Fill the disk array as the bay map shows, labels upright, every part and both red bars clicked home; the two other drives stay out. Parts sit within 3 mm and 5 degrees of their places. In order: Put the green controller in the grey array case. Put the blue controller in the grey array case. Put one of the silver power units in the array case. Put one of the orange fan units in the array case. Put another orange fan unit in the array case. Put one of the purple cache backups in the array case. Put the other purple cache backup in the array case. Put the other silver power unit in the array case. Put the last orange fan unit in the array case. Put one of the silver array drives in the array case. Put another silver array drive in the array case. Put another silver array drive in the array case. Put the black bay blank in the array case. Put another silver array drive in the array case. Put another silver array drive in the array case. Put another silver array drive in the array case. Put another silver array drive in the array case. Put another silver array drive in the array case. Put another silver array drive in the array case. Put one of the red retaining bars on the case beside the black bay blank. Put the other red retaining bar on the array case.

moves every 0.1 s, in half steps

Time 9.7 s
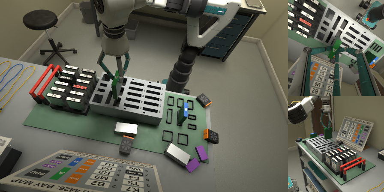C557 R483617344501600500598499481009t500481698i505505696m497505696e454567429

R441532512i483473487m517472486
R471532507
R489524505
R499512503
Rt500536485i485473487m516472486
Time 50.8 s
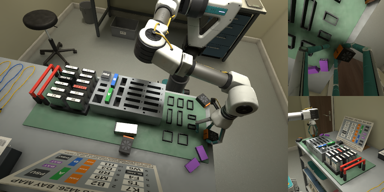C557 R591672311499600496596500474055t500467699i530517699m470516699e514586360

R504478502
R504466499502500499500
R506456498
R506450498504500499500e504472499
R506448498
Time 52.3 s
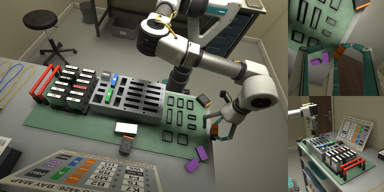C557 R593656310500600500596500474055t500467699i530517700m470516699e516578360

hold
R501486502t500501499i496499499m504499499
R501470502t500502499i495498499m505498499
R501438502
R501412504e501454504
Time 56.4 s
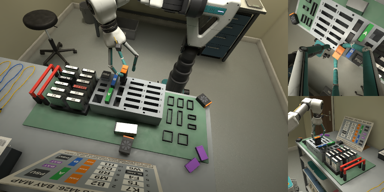C557 R493632371530595493406530516053t500469698i530516699m470515699e450584462

hold
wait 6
R503502501
R503508501
R504514499502498499500
R504516499
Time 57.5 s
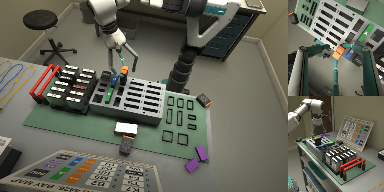C557 R493633370530595493406531516053t500469698i530516699m470515699e450584462

R504514499503498501500
R504512499
R504512499
R503512501
R501516502
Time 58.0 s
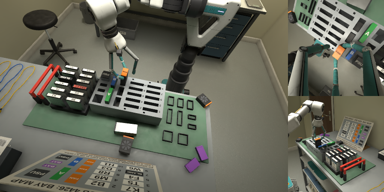C557 R493637370530595495406530516053t500469698i530516699m470515699e450584461

R499518503
R498520504
R495518503
R497512502
hold
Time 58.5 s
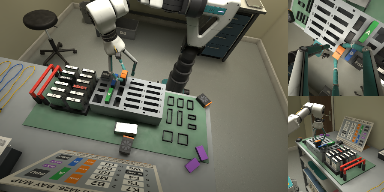C557 R492640370530595494406530516053t500469698i530516699m470515699e451585463

hold
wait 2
R501500502
R503510501
R503524501
R504540502
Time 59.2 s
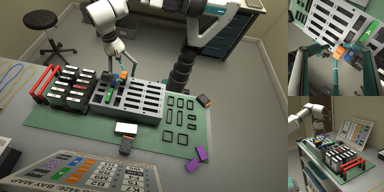C557 R492642370530595495406530516053t500469698i530516699m470515699e451585463

R502546503
R502536503t500498501i497500500m503500500
Rt500496501i500502500m500502500
Rt500494501i502503500m498503501
Ri502503500m497503500
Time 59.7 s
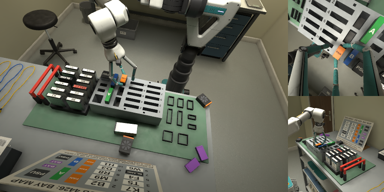C557 R492649370530595494406530516057t500465699i531517700m469517699e451586464

Ri502502500
Rm499501500
hold
R503496501
R503486501
R503476501
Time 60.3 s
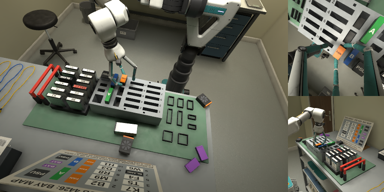C557 R492648370530595494406530516062t500463700i533519700m467519699e451585464

R503466501
R504464502t500503500i498498500m502499500
R503472501501500504500t500508500i493496500m507496500
R506482501501500509500t500512500i490494500m510494500
R507490500503500519500t500512500i489494500m510494500
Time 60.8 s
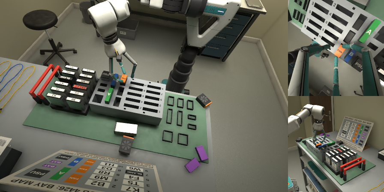C557 R492643370527596495405528516044t500473700i525515700m475514700e451585463

R511494498505502530500t500512500i489494500m511494500
R511494498506502539500t500511500i490494500m510494500
R513496498507502541500t500503499i496498499m504498499
R512496500506502534500t500505498i494496498m506497498
R510498501505500526500t500502500i497498500m503498500
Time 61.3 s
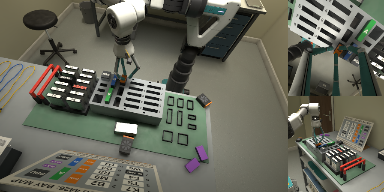C557 R492643370504600499402505518019t500485698i514508698m486508698e450582454

Rt500504499i495497499m505497499
R504500502t500502500
R501500502t500499500i500500501m500500501
Rt500502500i497499500m502499500
R503500501t500499501i502501501m498501501
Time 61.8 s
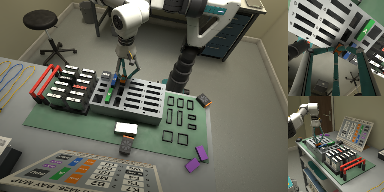C557 R492643370500600500402500518013t500487698i511506699m489506699e450582451

R503502501t500499501
R503504501m498501501
R502508503
R502514503
R502520503
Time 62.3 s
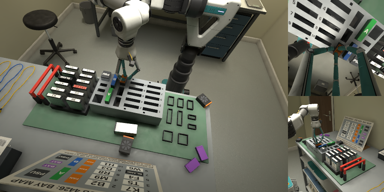C557 R492645370500600500402500518015t500486699i512507699m488507700e450582451

R503522501
R503526501
R503526501
Ri500502502m499502502
R503524501502500499500m500502503
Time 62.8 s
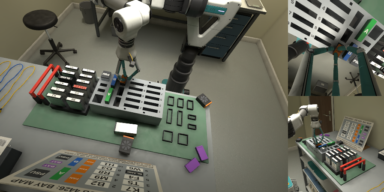C557 R492646370499600499402499518015t500486699i512506698m487506697e450582451

Ri501502503
hold
Ri502503503m500503504
R504522502t500496500i506505504m497505504
R504512502m496506504
R504500502t500497500i507506504
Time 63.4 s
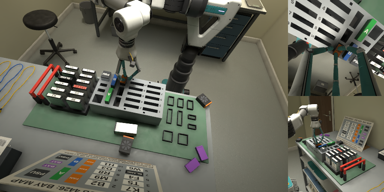C557 R492646370499600500402499518017t500483699i512507698m487507698e450582450

R501488502i508506504m495506504
R502478503m494506504
R508468502500498500500i508505502m493505503
R522462500500490500500t500499500i503501500m497501500
R541466497500464500500t500493500i503501498m496500498
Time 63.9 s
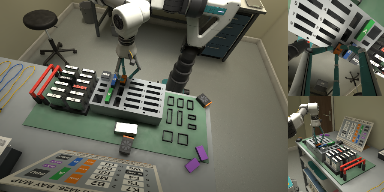C557 R493642370500600500401500517031t500482699i520513702m481513702e450582449

R558474491500434500500t500488500i506502498m493502497
R573484491500410500500t500484500i511505498m488505498
R581492488500394500500t500483500i514507499m486508499
R584496490500388500500t500488500i511506500m489506500e505486442
R586498489502386499500i506504500e510484439
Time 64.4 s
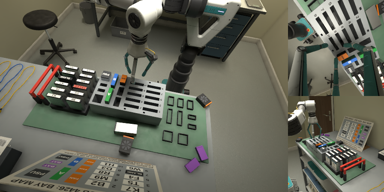C557 R505639368499600500408499462066t500460700i534519700m466520700e451579439

R586498489502386499500e513484436
R588498488501386497500e513484436
R586498489501386497500
R586498489499384498500
R586498489499384498500
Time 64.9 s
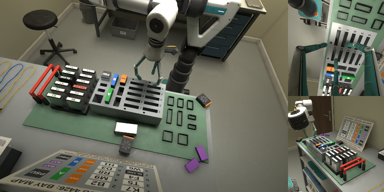C557 R521639365500600500460500408070t500458700i536521700m464521700e454575425

R588498488500384500500
R588498488500386500500e527490425
R588500488502386499500e530492425
R586498489501386497500e533492430
R586498489501386497500
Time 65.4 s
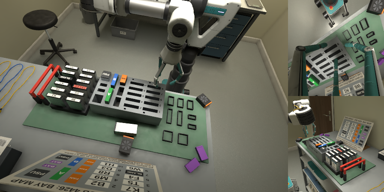C557 R538639362500600501535501406071t500458700i536521700m464521700e460573409

R586498489499384498500
R586498489499384498500
R587498486499384498500
R586500489499386498500e551502431
R588498488499386498500
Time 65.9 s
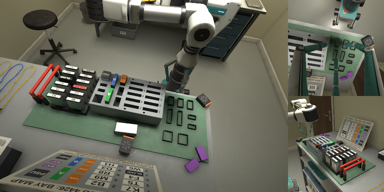C557 R554639360501600501591500458071t500458700i536521700m464521700e470573393

R586498489499386498500
R586498489499384498500
R586500489499384498500
R586498489499384498500
R588498488499386498500e567508442
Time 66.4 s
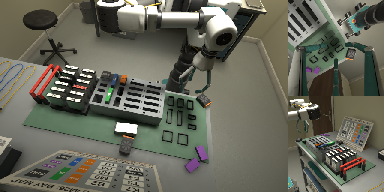C557 R570639357501600501594499533071t500458700i536521700m464521700e482575379

R586498489499386498500
R586498489499386498500
R586500489499384498500
R586500489498384497500
R586500489498384497500
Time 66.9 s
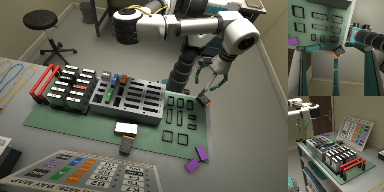C557 R587639354501600502545498590071t500458700i536521700m464521700e497577368

R586498489498384497500
R582502490496384498500e572514465
R576510491497386499500
R567522492497394499500
R559538492499408498500
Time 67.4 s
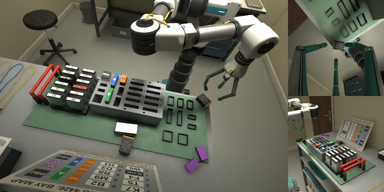C557 R602641352501600501470499595071t500458700i536521700m464521700e511580361

R548570493499436498500
R536598496
R522606500
R513596501
R507570503
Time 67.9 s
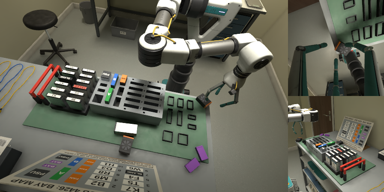C557 R608657351501600502445499583071t500458700i536521700m464521700e517591359

R504544502
R501522502
hold
hold
hold
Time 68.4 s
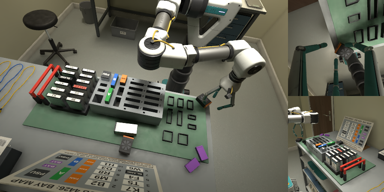C557 R608663351501600501445500583071t500458700i536521700m464521700e516595359

hold
hold
R504512502498500501500
R505528504498500504500
R506544506
R505550504
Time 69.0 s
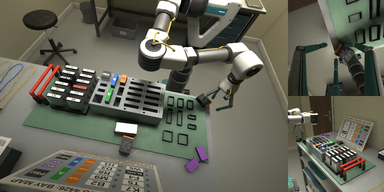C557 R609668351500600501445500583071t500458700i536521700m464521700e517596359

R504544502
R502534503t500503500i497498500m503498500
R501520502t500508500i493496500m508496500
R501512502t500512500i490494500m510494500
Rt500503499i497498499m504498499
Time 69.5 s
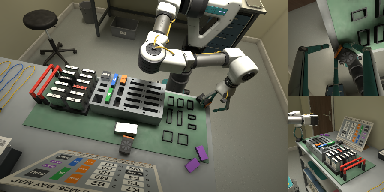C557 R609673351500600500445500583055t500468700i530517700m470517700e518600360

Rt500501499i497498499m503499499
hold
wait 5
R503494501
R503488501
R501476502
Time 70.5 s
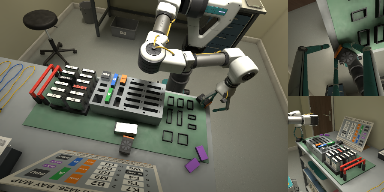C557 R609673351500600500445500583056t500466699i531517699m470517699e518600360

R501464504
R499454506
R498450508e492466498
R496448512
R493448514
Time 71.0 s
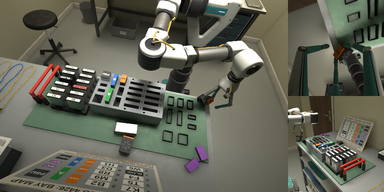C557 R608664352500600500445500583056t500466699i531516699m470517699e517595359

R490452518
R489456519
R490466518
R493474514
hold
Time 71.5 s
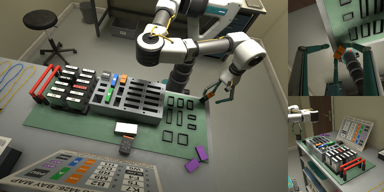C557 R606658355500600500445500583056t500466699i531516699m470517699e515590360

R499492506
hold
hold
hold
hold
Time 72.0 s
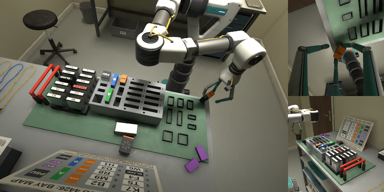C557 R605657356500600500445500583056t500466699i531516699m470517699e514590360

R504496502
R504484502t500502500i495498499m504498499
R504468502m505498499
R501436502i495498499
R498404501m505498499
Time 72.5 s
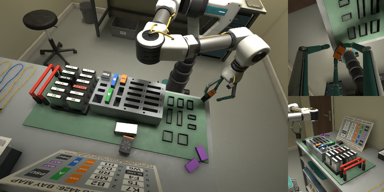C557 R605651356500600500445500583053t500468699i530515699m470516699e515588360

R486378500
R472368497500504500500
R459386496500528500500
R451412494500558500500
R446442494500584500500e448450529
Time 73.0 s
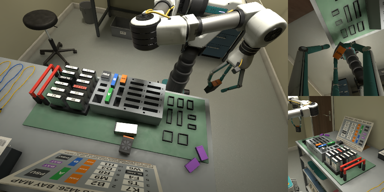C557 R599630355500600500460500592053t500468699i530515699m470515699e510575362

R443460494500602500500e441454534
R439472494500610500500
R434480493502614499500
R428486492502614499500
R422492491502614499500
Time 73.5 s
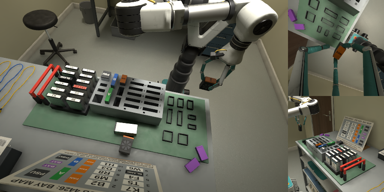C557 R586626353501600500532500595053t500468699i530515699m470515699e498568369

R420494490502616499500
R419496489502616499500e425484556
R417498490502616499500
R417498490503614501500
R418496491503614501500
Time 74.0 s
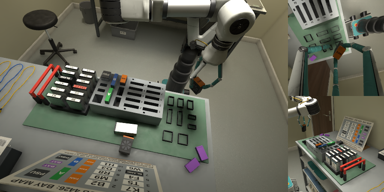C557 R569626351502600500589498546053t500468699i530515699m470515699e484565380

R417496490503614501500
R419496489502616499500
R417498490502616499500e441496567
R417498490502616499500
R417498490503616501500
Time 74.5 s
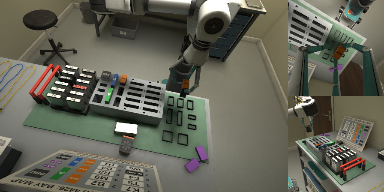C557 R553625348503600500596497471053t500468699i530515699m470515699e473565392

R417498490503614501500
R421498489503610501500
R443496494502580499500
R467496497500548500500
hold
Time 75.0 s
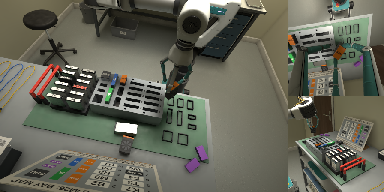C557 R541625347503600500564498423053t500468699i530515699m470515699e466565401

hold
hold
hold
hold
R477498498500534500500e488496522
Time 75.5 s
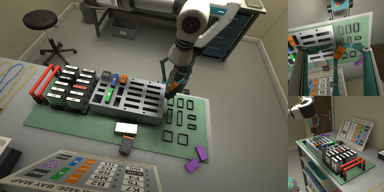C557 R540625347503600499563498422053t500468699i530515699m470515699e466565401

R453498495502568499500
R430496491502596499500
R421498492503608498500
R417496490503614498500
R417498490504614499500
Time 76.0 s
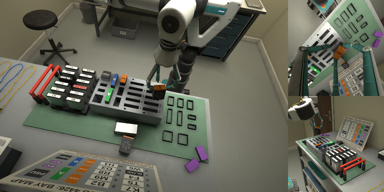C557 R527625345504600499504499400053t500468699i530515699m470515699e461566409

R417496490504616499500e477506549
R417496490504614499500e478506547
R417496490504616499500e480506546
R417496490504614499500e480508546
R417498490504616499500
